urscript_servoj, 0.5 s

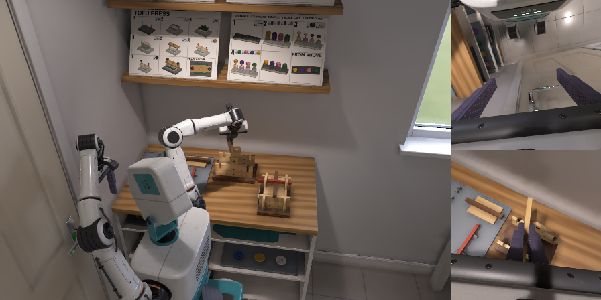R joints 157 15 46 100 62 79 -78, -11 -673 223, 24 -54 -81, -92 -39 -1, 9. L joints 156 -3 -104 53 -25 115 -116, 304 -30 315, 0 0 -100, 0 100 0, 128. Torso joints 205. Base. Camera -367 827 1242, 20 -79 -58, -97 -24 -1
servoj([2.7363, 0.2605, 0.7958, 1.7367, 1.0805, 1.3724, -1.3553]) # right
rq_move(237) # right
servoj([2.7226, -0.0584, -1.8126, 0.9285, -0.4349, 2.0100, -2.0271]) # left
rq_move(0) # left
set_torso([0.205])
set_base([0.000, 0.000, 0.0000])

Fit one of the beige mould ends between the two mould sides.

servoj([2.7368, 0.4442, 0.6782, 1.7980, 1.2078, 1.2312, -1.3223]) # right
rq_move(255) # right
servoj([2.7231, -0.0572, -1.8127, 0.9298, -0.4355, 2.0099, -2.0276]) # left
